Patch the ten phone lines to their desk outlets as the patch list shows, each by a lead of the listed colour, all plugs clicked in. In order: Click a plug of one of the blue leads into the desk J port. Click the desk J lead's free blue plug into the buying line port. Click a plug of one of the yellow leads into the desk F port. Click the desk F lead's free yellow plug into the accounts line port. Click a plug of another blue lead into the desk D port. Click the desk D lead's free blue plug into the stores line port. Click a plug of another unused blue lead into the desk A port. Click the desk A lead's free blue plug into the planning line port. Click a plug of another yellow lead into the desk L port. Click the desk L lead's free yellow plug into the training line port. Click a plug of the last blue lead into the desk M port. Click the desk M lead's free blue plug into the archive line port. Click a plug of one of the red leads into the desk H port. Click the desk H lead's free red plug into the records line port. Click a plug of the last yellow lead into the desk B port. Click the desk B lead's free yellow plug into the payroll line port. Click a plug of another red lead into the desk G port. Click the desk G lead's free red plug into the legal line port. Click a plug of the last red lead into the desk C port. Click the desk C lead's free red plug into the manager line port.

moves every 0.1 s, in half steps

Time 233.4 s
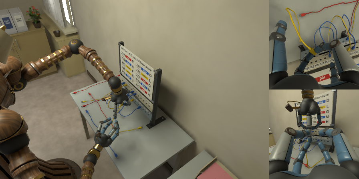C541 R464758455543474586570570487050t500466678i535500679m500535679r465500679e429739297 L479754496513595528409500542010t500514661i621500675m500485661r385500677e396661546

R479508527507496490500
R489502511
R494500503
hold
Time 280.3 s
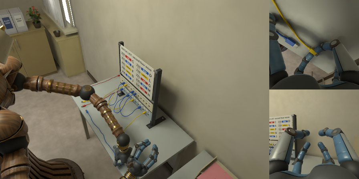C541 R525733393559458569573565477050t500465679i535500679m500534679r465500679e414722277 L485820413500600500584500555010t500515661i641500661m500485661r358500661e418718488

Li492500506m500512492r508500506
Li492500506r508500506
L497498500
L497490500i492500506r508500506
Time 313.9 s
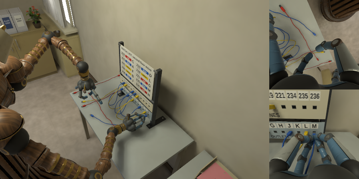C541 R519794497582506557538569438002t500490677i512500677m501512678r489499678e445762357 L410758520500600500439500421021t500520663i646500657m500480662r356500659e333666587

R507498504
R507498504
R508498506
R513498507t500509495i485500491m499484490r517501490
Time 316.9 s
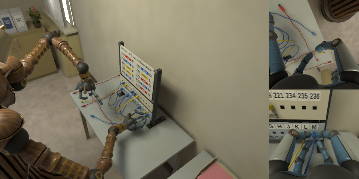C541 R520793497582507557537569438035t500472678i526500679m500526679r474500679e445762357 L409761520500600500441500419021t500520663i646500657m500480662r356500659e333668587

R446486460i502500500m500502500e489504458 L493576490501484499500
R449462460e494496455 L492590489501484499500
R456436467e503486460 L494594489501486499500
R466412475e514474466 L496586493500490500500
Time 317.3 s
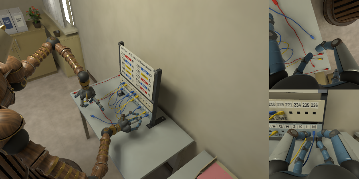C541 R509786490582507557537569438037t500471678i528500679m500528679r472500679e444761347 L408780518500600500451500413021t500520663i646500657m500480662r356500659e338679588

R470398479e521466473 L496576496500494500500
R467394476e521464473 L497572497
R458400469e516466470 L499572499
R439410456501498499500e504474459 L499572499
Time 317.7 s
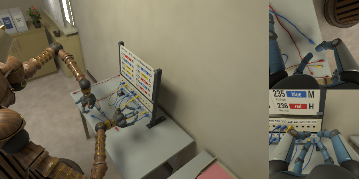C541 R501764484582507557537569438038t500471678i528500679m500528679r472500679e448753340 L408798518499600500453500412021t500520663i646500657m500480662r356500659e340691588

R425426442504494496500t500497500i504500500m500503500r496500500e490482442 L499566499
R419456436511484492500t500494500i506500500m500506500r493500500e469490412 L499548496
R422482436516470487500i506500500m500506500e462476391 L500530497
R435498443518466487500e455478393 L499516499
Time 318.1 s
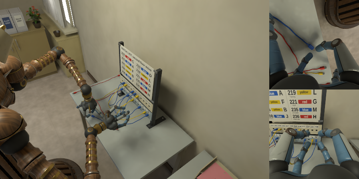C541 R486754474577501564545571446046t500467678i532500679m500532679r468500679e442749321 L408809518499600500453500412021t500520663i646500657m500480662r356500659e342699587

R452510458517468489500e446496412 L499506499
R462514467517468489500e438510429
R463516469517468489500
R465516470514470489500
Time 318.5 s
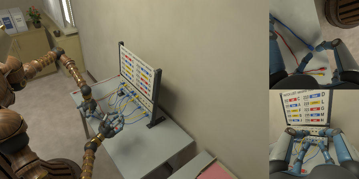C541 R475755465559485579562572467050t500465678i535500679m500535679r465500679e428750305 L408810518500600500453500412021t500520663i646500657m500480662r356500659e342699587

R467516473513474490500
R470516476511474492500
R473516479510476493500
R476512482510480493500
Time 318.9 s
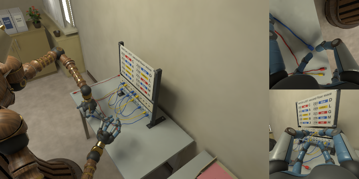C541 R467758460542474587571569487050t500465678i535500679m500535679r465500679e424748298 L408810518500600500453500412021t500520663i646500657m500480662r356500659e342699587

R482506487507484493500
R490502493
R496500499501496499500
hold
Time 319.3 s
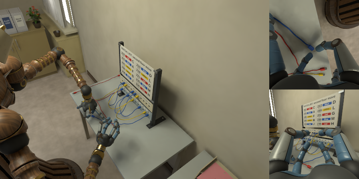C541 R464759457533469589574567496050t500465678i535500679m500535679r465500679e428742298 L408810518500600500453500412021t500520663i646500657m500480662r356500659e342699587

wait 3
R497500500
L499498501
hold
hold
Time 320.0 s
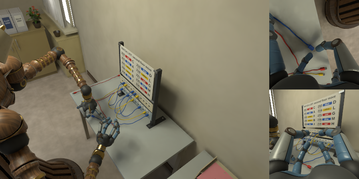C541 R464759458532469589574567497050t500465678i535500679m500535679r465500679e429742299 L408810518500600500453500412021t500520663i646500657m500480662r356500659e342699587

R504498499500496500500 L500510506
R511498497500488500500 L503522511
R521498496499480501500 L506530514499502499500
R528498494499476501500 L506530514
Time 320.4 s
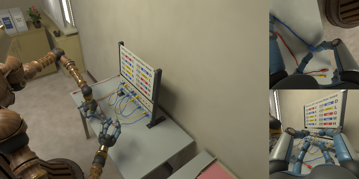C541 R466759457525469592574567503050t500465678i535500679m500535679r465500679e436734300 L409814520500600500452500412021t500520663i646500657m500480662r356500659e341702587

R523498494500478500500 L503524508
R513498496500484500500 L499518504e506508497
R504496499 L497516500
L499512499t500497500m500502500
